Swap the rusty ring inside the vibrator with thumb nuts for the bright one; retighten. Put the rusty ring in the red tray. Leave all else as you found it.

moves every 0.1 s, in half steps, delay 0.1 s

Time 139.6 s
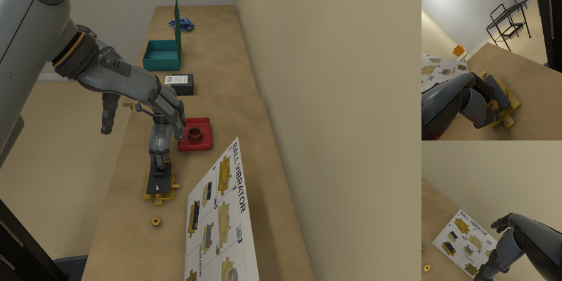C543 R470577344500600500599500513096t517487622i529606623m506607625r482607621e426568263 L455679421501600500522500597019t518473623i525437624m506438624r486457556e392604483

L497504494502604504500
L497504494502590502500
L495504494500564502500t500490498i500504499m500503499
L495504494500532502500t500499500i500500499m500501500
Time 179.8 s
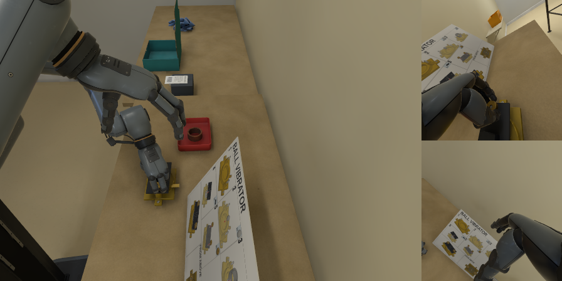C543 R470577344500600500599500513096t517487622i529606623m506607625r482607621e426568263 L455680394501600501460499592018t518471623i525438623m506435624r487460558e387616480

L502502496498604502500e576470474
L501502494498608502500
L501502492498612502500t499484495i500502499r500499499
L501502492498612502500
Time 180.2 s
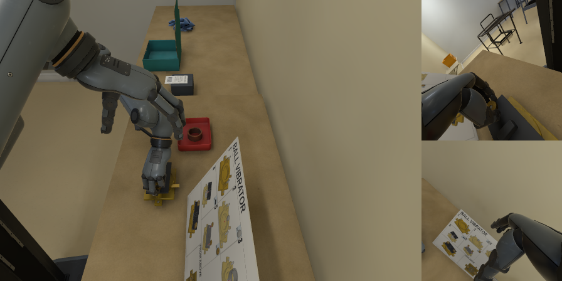C543 R470577344500600500599500513096t517487622i529606623m506607625r482607621e426568263 L455679395501600500538499593018t519472623i525438623m506436623r487459557e403612472

L499502490500600502500
L499502488500584502500t498485496m500505499r500499499
L499500488500556502500t499493499i500501500m500502500r500499500
Lt499500500i500500501m500499500r500501500
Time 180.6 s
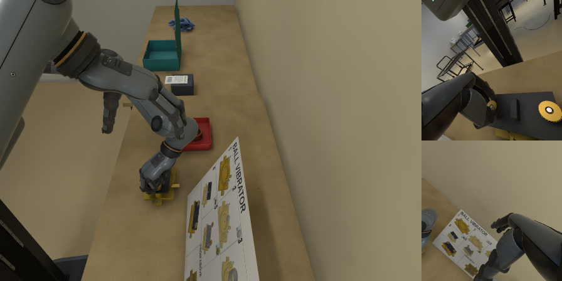C543 R471577344500600500599500513096t517487622i529606623m506607625r482607621e426568263 L455679395500600500584500554019t519473623i525438623m506436624r486457556e414611460

L497502488500484500500t500501500i500499500r500501501
L497502490500450500500t499500500i500498500m500497500e473502533
L497500494500420500500t499499499i500498499m500497500e453502553
L496500496500400502500t499500499i500497500m500496500
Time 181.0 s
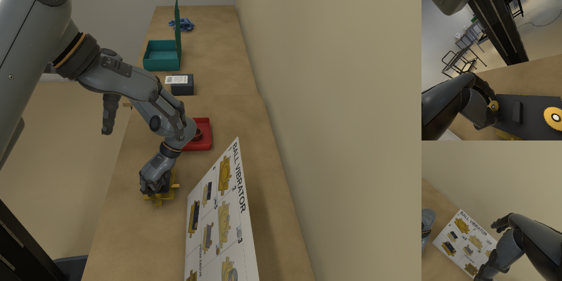C543 R471577343500600501599500513096t517487622i529606623m506607625r482607621e426568263 L456679394501600501562499579027t519478624i525436623m506434624r487458557e409612466

L496500498498392502500t500499499
L496500500498390500500i500498500
R498500500 L498498498500392498500t501497499e421512549
L498498498498396500500t501498500e418538527
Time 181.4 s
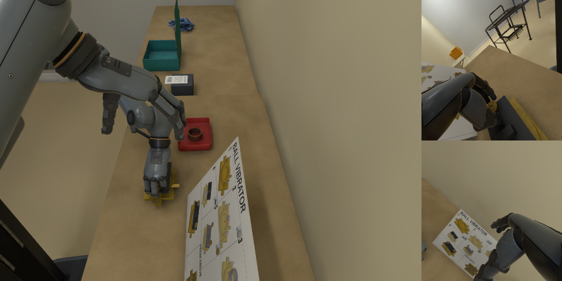C543 R470577344500600500599500513096t517487622i529606623m506607625r482607621e426568263 L455680394500600501485499599028t519477623i525434623m506431624r487458557e393613478

L502496498496396498500t500500501i500498501m500499501r500501504
R500500498 L504496498498398498500t499501501i500497501m500498501r500501505
L502496498500396498500i500497501r500501505
L502496500500392498500t498501500i500497500r500501505
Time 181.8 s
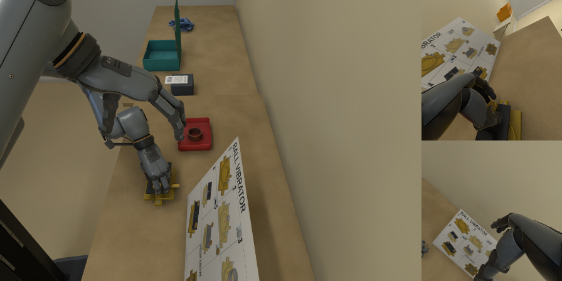C543 R470577344500600500599500513096t517487622i529606623m506607625r482607621e426568263 L455680394499600500415499553031t518477624i526431624m506430624r487460562e377628476

L502498502500388498500i500498500m500499500r500500504
L502498502500388500500r500500503
R502500500 L502498502500392500500t500495500i500503500m500504500r500500502
L502498500502406500500m500505500
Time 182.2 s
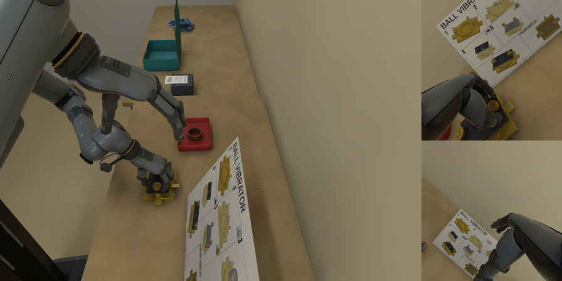C543 R470577344500600500599500513096t517487622i529606623m506607625r482607621e426568263 L455679394500600499403499476029t517476624i526430624m506431625r487460566e370646456

L500500500502430500500t500495500
L498500500502464500500t500496500i500503500m500505500
Lt500499500i500503501m500500499
Lt500501500i500503501m500500499
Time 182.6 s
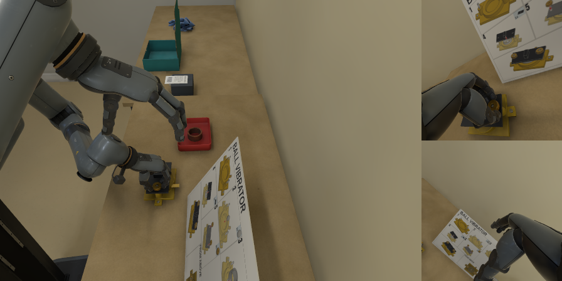C543 R471577344500600500599500513096t517487622i529606623m506607625r482607621e426568263 L455679393500600500411500455023t517473624i525433624m506433625r487460566e371651446

Lt500498499i500499500m500502499
L500500500500510500500t500491498i500502499m500506499r500500499
L500500500500540500500t501489497i500504498r500500497e497482547
L500500500500570498500t501488497i500506498m500506498
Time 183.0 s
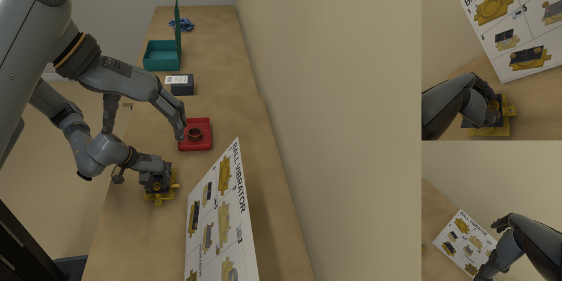C543 R471577343500600501599500513096t517487622i529606623m506607625r482607621e426568263 L455680394500600500406500467021t517471623i525434624m506434624r487460565e371649450

L500500500500592498500t501487497m500507498r500500497
L500500498500606500500r500500497e509430600
L500500496500610500500t501486496i500505499m500508497r500500497
L499502494498610500500t501484495i500506499r500500497
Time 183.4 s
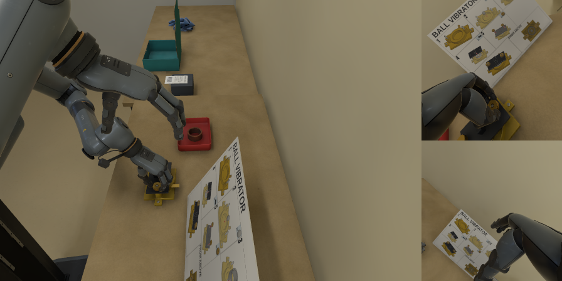C543 R470577344500600500599500513096t517487622i529606623m506607625r482607621e426568263 L455680394500600501409499541020t517471623i525435624m506435624r487460562e373635471

L499502494498606500500t501483495m500509497r500500497
L497504494498602500500
L497504494498602502500t502482495r500499498
L497504494498602502500
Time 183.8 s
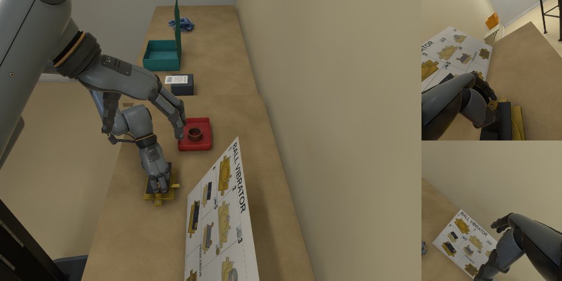C543 R470577344500600500599500513096t517487622i529606623m506607625r482607621e426568263 L455679395501600501473499596019t517472623i525436624m506436624r487459558e388615480

L497506494498604502500
L497504492498608502500r500499499
L495504492500612502500
L495504492500610502500
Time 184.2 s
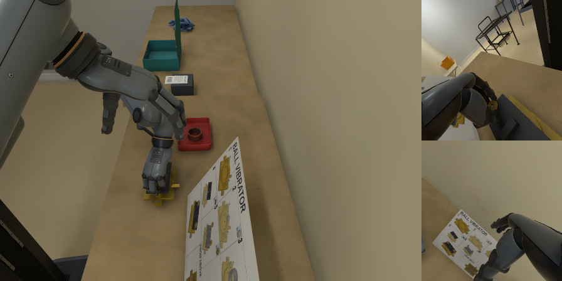C543 R471577344500600500599500513096t517487622i529606623m506607625r482607621e426568263 L455679395502600500551499586019t518472624i525437624m506437624r487458557e404611471

L495504490500598502500i500503499m500506498r500499499
L495504490500582502500t500485496m500504498
L495504490500550502500t499494499i500501500m500501500
L495504490502514502500t499500500i500499500m500499500r500501501
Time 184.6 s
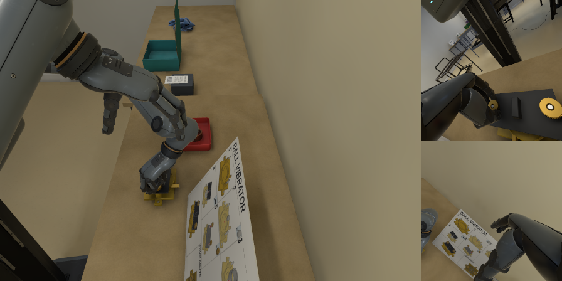C543 R471577344500600500599500513096t517487622i529606623m506607625r482607621e426568263 L456679394501600499585500553021t518474624i525436624m506438623r486457556e414611460

L495502492502476502500t499500500m500498501
L495502494500442502500t500500499i500498500m500497500
L496502496500416502500t500500499i500497500m500496500
L494502499500398502500t500501499i500495500m500494500r500500501e435502565
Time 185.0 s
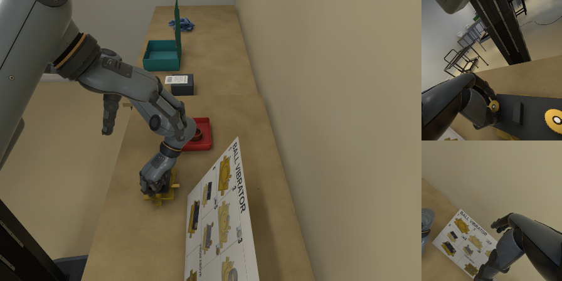C543 R471577343500600501599500513096t517487622i529606623m506607625r482607621e426568263 L455680393500600500559500581027t517479624i525435624m506435624r487458557e408612466

L496500500500390500500i500495501m500494501r500501504
R496498502 L496500500500388500500r500501505
R498500498 L498498496498392500500t500499500i500498501r500501506e420524541
L500498496498398500500i500499500m500499500r500500505e418550521
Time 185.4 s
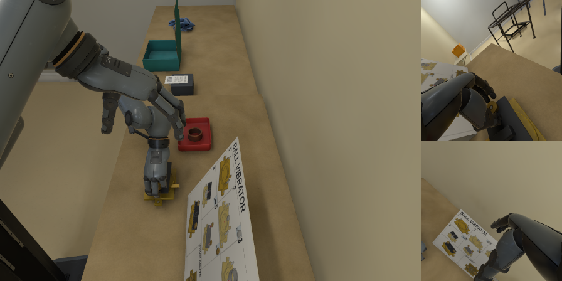C543 R470577344500600500599500513096t517487622i529606623m506607625r482607621e426568263 L455680394500600501481499598033t517479623i526429625m506429624r487460562e392614479

L502496498498398498500m500499500r500500504
L504496500498396498500
L502496500498396498500
L502496500500390498500
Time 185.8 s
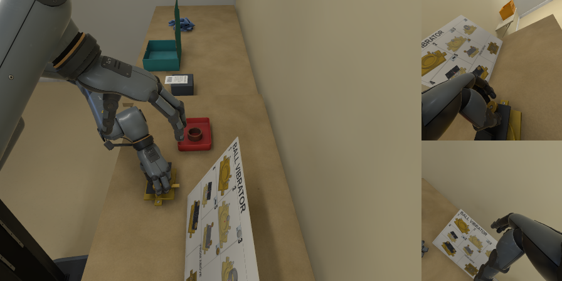C543 R470577344500600500599500513096t517487622i529606623m506607625r482607621e426568263 L455680394499600500413499550033t517478623i526429625m506429624r487460566e376629475

L502498502500386500500
L502498502500386500500
L502498502502394500500t500495500i500505500m500505500
L500500500502410500500
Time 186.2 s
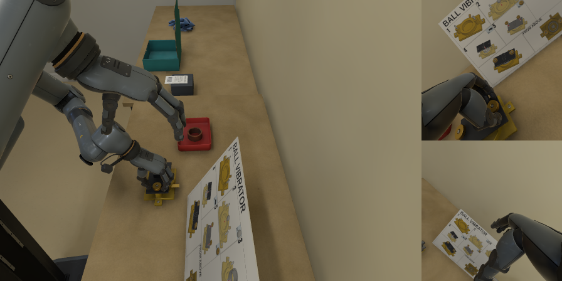C543 R470577344500600500599500513096t517487622i529606623m506607625r482607621e426568263 L455680394499600499402499481032t517477623i526430625m506429624r487460566e370647455

L500500500502438500500i500505500m500505500
L500500500502470500500t500496500i500505500m500505500
Lt500496500i500501500m500500499
R498498502
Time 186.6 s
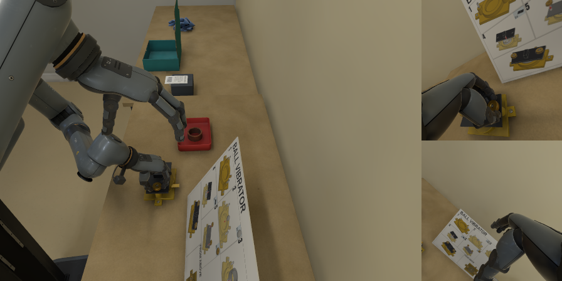C543 R471577344500600500599500513096t517487622i529606623m506607625r482607621e426568263 L455680393500600500411500455023t517473624i525434625m506433625r487460566e371651446

Lt500495499i500504499m500504499
L498500500500516500500t500491497i499507498m500507498r500500497
L500500500500546498500i499508498e494478553
L500500500500574498500t500490497i499508498m500507498r500500497
